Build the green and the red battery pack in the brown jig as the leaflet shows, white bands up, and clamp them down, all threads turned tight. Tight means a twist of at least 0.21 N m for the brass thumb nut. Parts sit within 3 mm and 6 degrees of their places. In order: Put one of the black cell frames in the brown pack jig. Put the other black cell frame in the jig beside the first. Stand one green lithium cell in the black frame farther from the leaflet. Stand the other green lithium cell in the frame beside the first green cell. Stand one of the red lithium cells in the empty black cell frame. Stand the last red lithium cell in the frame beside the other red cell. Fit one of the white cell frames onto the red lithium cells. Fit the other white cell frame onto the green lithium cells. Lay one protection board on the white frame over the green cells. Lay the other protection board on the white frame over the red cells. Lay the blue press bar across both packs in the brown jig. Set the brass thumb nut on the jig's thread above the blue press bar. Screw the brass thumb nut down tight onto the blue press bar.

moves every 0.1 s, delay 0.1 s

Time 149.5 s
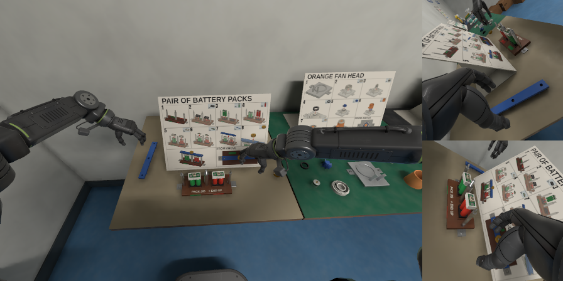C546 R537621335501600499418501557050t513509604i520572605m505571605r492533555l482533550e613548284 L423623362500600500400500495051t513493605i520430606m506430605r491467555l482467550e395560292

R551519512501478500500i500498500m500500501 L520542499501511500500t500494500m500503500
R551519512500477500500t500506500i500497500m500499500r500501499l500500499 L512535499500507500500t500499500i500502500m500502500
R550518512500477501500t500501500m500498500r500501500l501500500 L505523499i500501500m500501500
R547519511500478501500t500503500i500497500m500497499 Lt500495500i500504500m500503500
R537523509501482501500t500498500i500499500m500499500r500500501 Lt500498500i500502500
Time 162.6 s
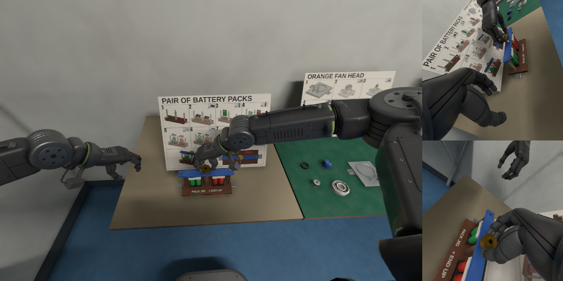C546 R493618330501600500402501517024t512521604i519557605m505557605r492536547l482535542e583547310 L433609322500600500422500438040t512487604i519434605m505434605r492466555l482467550e370547252

hold
R501502498
hold
hold
R501499499
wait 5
R501500498500518500500e505511499
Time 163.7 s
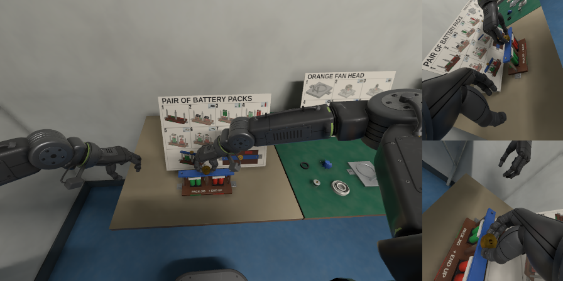C546 R493619330501600500402501518024t512521604i519557605m505557605r492536547l482535542e583548310 L433609322500600500422500438040t512487604i519434605m505434605r492466555l482467550e370547252

R501500498500536500500
R501500498501553500500e503528498
R501500499502562500500e489525504
R500500499502567501500
R500499499502570501500t503510498i499493499m500492498e460507516
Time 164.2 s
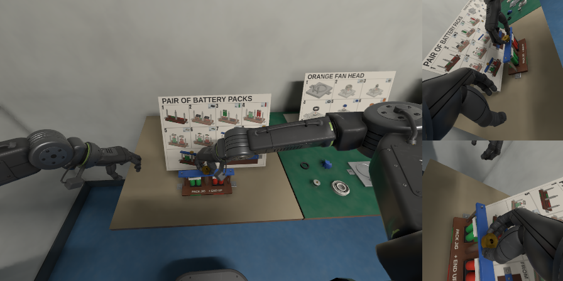C546 R493620330502600499429502570023t511522604i520558605m505559605r492536547l482535542e582557310 L433609322500600500422500438040t512487604i519434605m505434605r492466555l482467550e370547252

R500499499502558501500t501505499i499496499m500496499e456492517
R501499499502537500500t499500500i500499500m499500500
Rt500499500i500501500m500501500
Rt500499500i500502500m500502500
Rt501498500i500503500m500502500
